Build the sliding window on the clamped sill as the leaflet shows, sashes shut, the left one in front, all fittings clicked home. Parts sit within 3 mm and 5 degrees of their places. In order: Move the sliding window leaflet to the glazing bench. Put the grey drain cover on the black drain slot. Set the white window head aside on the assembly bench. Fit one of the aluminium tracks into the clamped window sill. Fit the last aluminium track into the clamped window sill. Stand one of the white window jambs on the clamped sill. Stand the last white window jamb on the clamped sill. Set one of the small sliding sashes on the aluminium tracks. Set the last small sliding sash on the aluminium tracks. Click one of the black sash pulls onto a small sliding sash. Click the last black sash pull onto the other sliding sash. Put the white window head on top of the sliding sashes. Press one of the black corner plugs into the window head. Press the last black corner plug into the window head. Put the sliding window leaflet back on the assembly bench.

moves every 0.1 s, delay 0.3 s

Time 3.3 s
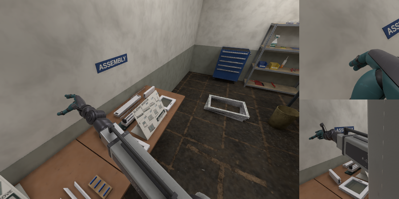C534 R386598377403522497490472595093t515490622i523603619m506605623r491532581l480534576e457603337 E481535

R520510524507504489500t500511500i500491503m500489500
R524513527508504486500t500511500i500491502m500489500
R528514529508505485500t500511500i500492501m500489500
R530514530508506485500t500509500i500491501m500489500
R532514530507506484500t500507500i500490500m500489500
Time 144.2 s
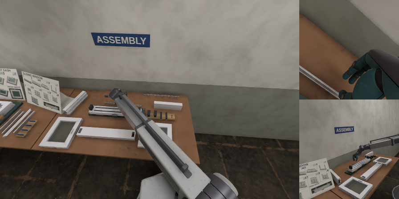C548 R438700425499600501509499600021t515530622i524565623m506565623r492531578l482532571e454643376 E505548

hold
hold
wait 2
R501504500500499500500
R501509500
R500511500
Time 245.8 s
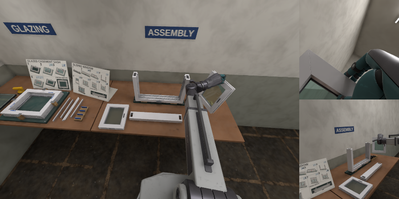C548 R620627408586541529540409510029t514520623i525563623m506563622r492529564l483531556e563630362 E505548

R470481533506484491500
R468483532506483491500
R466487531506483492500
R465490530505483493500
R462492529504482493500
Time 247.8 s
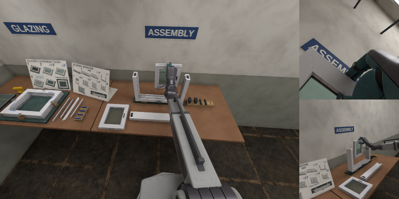C548 R536630445507516598500401516028t516521622i523565623m507564622r492529564l483531556e538643368 E505548

R503509493499501501500
R502503497499501501500
hold
hold
hold
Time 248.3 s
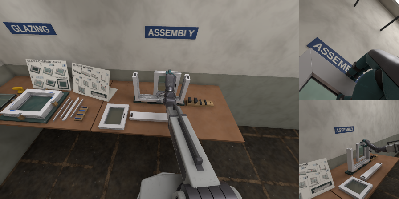C548 R535637435507521598502402521028t516521622i523565623m507564622r492529564l483531556e536648357 E505548

hold
R502499500
hold
R502498500
hold
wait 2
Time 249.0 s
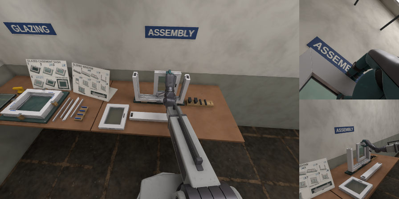C548 R535637435508521597503402521028t516521622i523565623m507564622r492529564l483531556e536647356 E505548

R504502500
R506504501
R507505502
R508505502500501500500
R508505501
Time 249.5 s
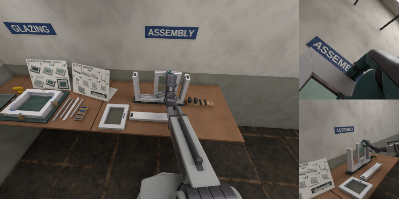C548 R536638435508521597503402521028t516521622i523565623m507564622r492529564l483531556e537648356 E505548

R507505501
R504505501499500500500
R502504500
R501504500
R501504500
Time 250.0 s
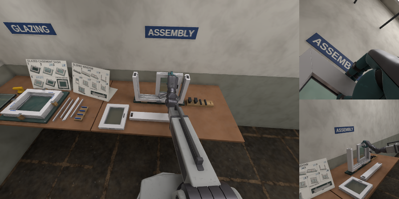C548 R539641436509522597503402521028t516521622i523565623m507564622r492529564l483531556e539650357 E505548

R501502500
hold
hold
R504499500501500499500
R507498499501501498500
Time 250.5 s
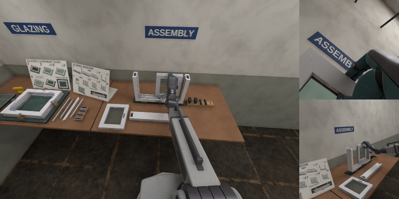C548 R539644436509522597503402522028t516521622i523565623m507564622r492529564l483531556e539652357 E505548

R508499499
R508499500500500500500
R507499500
R507499499
R507500499
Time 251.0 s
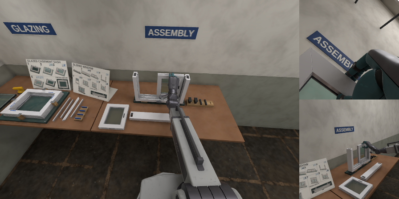C548 R542644436510521597501402521028t516521622i523565623m507564622r492529564l483531556e541652357 E505548

R505501500
R502502500
R501502500t504539482i499483495m498488495
R501501500
hold
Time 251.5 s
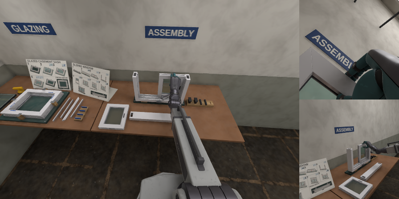C548 R545644436509521597501402521028t516521622i523565623m507564622r492529564l483531556e544653357 E505548

R501499500500500501500
hold
hold
R501500500t503531489i498487497m500491497r500500499
Rt501511498i499496499m500497499
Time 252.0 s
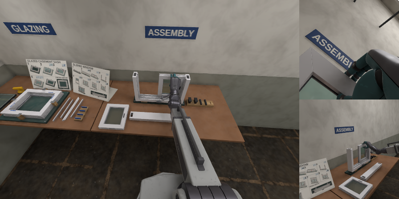C548 R545645436509521597502402521028t516521622i524565623m505564622r492529564l483531556e544654357 E505548

Rt500499500i500501500m500501500r499500500
Rr499500500
Rt500500499m500501500r500500499
Rt500500499i500501500r500500499
Rt500498500i500503500m500503500
Rt500497500i500509500m500508500r500500503l500500503
Rt500495500i500511500m500511500l500500508
Rt500495500i499511500m500512500r500501509l500500507
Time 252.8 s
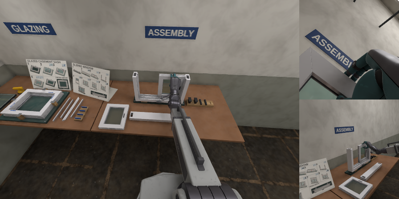C548 R545645436509521597502402521034t516518622i524567623m505566623r492529564l483531556e544654357 E505548

Rt499493500i499510500m501511500l500501509
Rt499496500m501508500
R501500501r499501503l500501505
Rr499501503
Rr500501503l500501502
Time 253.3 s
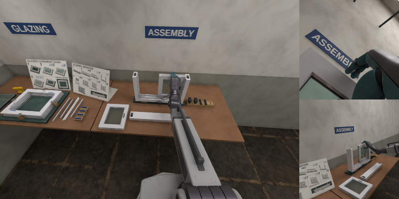C548 R545645436509521597502402521057t515511622i524582623m506582623r492530573l482531565e544654357 E505548

Rr500501502l500501502
hold
hold
hold
Rl501500501
R500501501
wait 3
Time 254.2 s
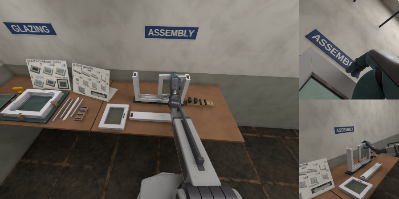C548 R545645436509521597502402521060t515510622i523584623m506585623r491532578l482532570e544654357 E505548

R501499494t500496500i500505500m500504500
R500499487
R499499483
R499498482
R500498483
R500499486
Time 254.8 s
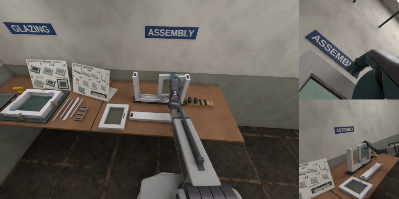C548 R544645433509521597502402521066t515507622i524588623m506588623r491532578l482532570e543653354 E505548

R500500493
hold
hold
R495502496499498499500t500501500m500498500
R486505492498495499500t500504500i500497500m500495500
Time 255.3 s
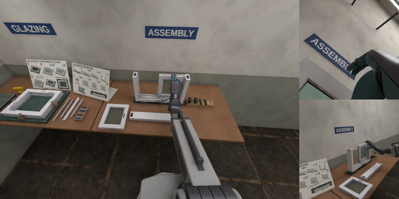C548 R544644425509521597502402521068t515506622i524589623m507589623r491532578l482532570e543652347 E505548

R474510492496491498500t500504500
R465515494493488498500t500504500i500496500m500495500
R460519495492486497500t500503500i500495500
R458522495491486497500
R458524494489486497500t500502500
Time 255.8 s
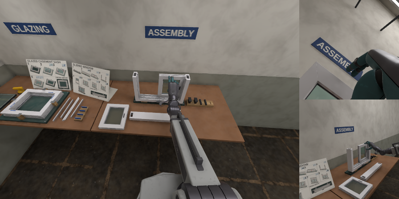C548 R537647422503524597498403524062t515509622i523587623m506585623r491532578l482532570e541653343 E505548

R458525493488486497500t500502500i500498500m500497500
R459527492488487497500t501515498i500491500m500491499r500499497l501500498
R460528491487489496500t500501500i500499500m499500500r500500499l500501500
R461529490486490496500i500502500m500503500
R461529489485491496500r500500501
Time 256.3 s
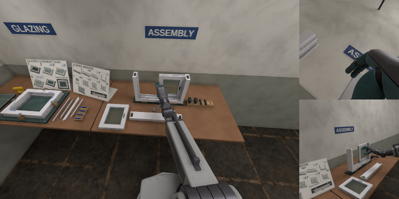C548 R513659418481542589485409539054t515513622i523582623m506581623r491532578l482532570e533654341 E505548

R461528488484493496500
R461527487484495496500
R459524485483498497500
R459520485483501498500
R469513489487502499500
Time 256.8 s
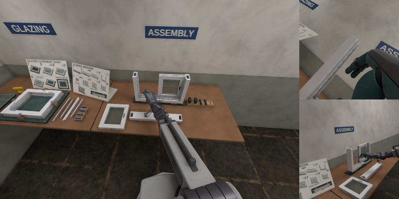C548 R490676411471565571471424558052t515514622i524581623m506581623r491531578l482533570e522656339 E505548

R481507493492501499500
R489504495495501500500
R491503496496501500500
R487505494495501500500
R480506492493503500500
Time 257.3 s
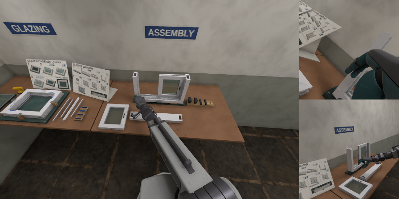C548 R472686404474581552468442575053t515514622i524581623m506582623r491531578l482533570e507653337 E505548

R469509486490506500500
R461512480487507500500
R458513476486508499500
R459515474486509498500
R461516472488509497500
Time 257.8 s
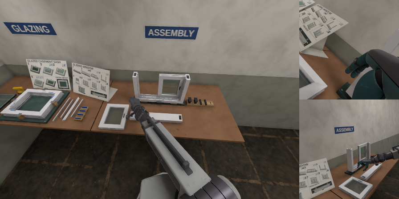C548 R462689399477587543473452583053t515514622i524581623m506582623r491531578l482533570e496651335 E505548

R462515470490509496500
R463514469493510495500
R466514469495511495500
R471513471497511496500
R475513474499510496500
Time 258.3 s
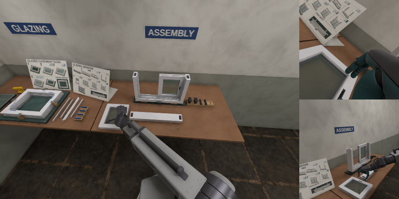C548 R440698383487596525487473596053t515514622i524581623m506582623r491531578l482533570e470651327 E505548

R483513482500507497500
R491512490500504498500
R497508496
hold
hold
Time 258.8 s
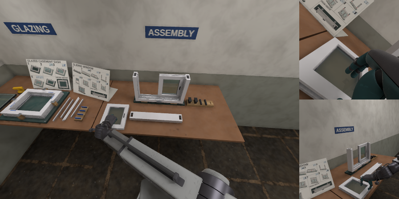C548 R425706368499597523504477597053t515514622i524581623m506582623r491531578l482533570e448656316 E505548

hold
hold
R501504501500501500500
R502508502
R502510502
R502510501
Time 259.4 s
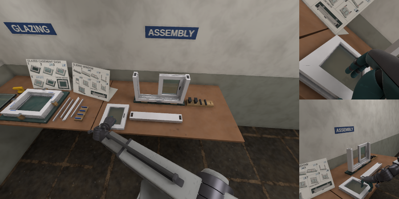C548 R424708367501597523505477597053t515514622i524581623m506582623r491531578l482533570e446657315 E505548

R501509501
R501506501
hold
hold
hold
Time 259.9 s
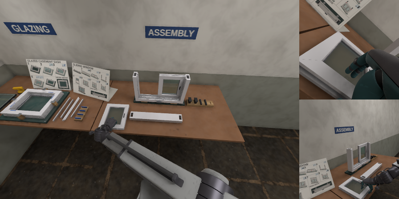C548 R425713367501597523506477597053t515514622i524581623m506582623r491531578l482533570e446662316 E505548

hold
Rt500502500i500499500m500498500
Rt500505500i500495500m500495500
hold
Ri500495500m500495500
Rt500501500i500495500m500495500
Ri500495500m500495500
Rt500501500i500494500m500495500
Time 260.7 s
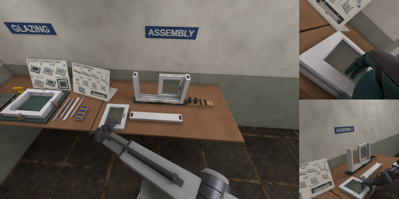C548 R425714367501597523506477597045t515517622i524578623m506578623r491531578l482533570e446662316 E505548

Rt500503500i500494500m500495500
Rt500505500i500494500m500495500
Rt500505500i500499500m500501500
Rt500501500i500497500m500499500
Rt501513496i499491498m500492497r500499498l501499499
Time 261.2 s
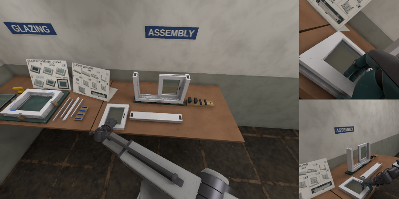C548 R425713367501597523506477597036t515519622i524570623m506571623r491531578l482533570e446662316 E505548

Rt503526491i498483496m499485495r500499496l501499497
Rt504535486i497479494m499482493l502499496
Rt504534486r500499496l502499496
Rt504535485i498480494m499483493r500499496l502500496
Rr500499496l501499496
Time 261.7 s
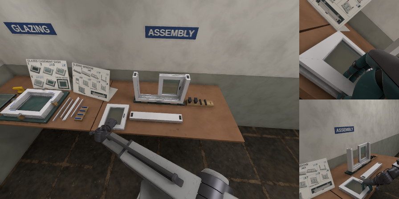C548 R425714367501597523506477597029t515523622i524567623m506567622r492531576l482532568e446662316 E505548

Rr500499496l501499496
Rr500499496l500499496
Rr500499496
Rr500499496l500500498
Rr500499496l500501498
hold
R500498500
Rr500501498
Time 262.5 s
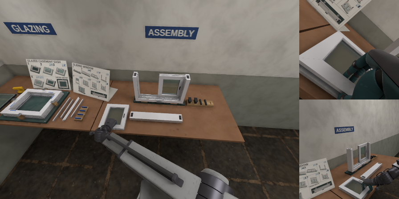C548 R425714367501597523506477597028t515524622i524567623m506567622r492528568l483530559e446663316 E505548

R501499501
hold
R501496501498500500500r500501497l501500500
R501492501497500500500
R501487502495500500500
R501483502493500500500
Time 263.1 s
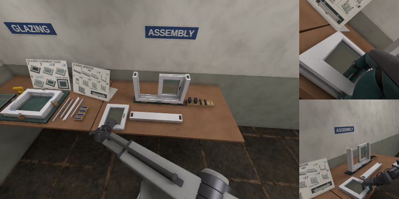C548 R425713367501597523506477597028t515524622i524567623m506567622r492529565l483531557e446662316 E505548

R501477503490500501500
R501472505488500501500
R502469506485500501500
R502467506483500501500
R501466506482500501500
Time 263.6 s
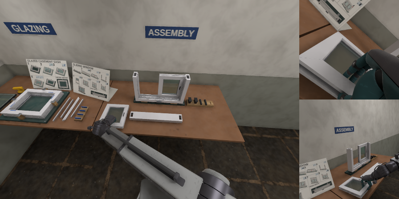C548 R425704368500600510506490599028t515524621i524567623m506568623r492529564l483531556e446653320 E505548

R501466506482500501500
R501467506482500501500t504533486i497478494
R501469506481500501500
R502471506481500501500
R502473505481500501500
